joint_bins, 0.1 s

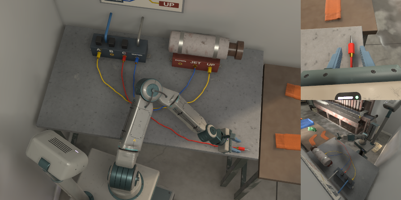R joints -7 66 -63 120 146 22 98, 420 -447 902, 17 -74 -65, -98 -22 -1, 42. Torso joints 552. Base. Camera -250 -249 2743, 38 14 -91, 33 -94 -1

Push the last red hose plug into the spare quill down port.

130 134 128 124 126 128 135 98 129 128 128 128
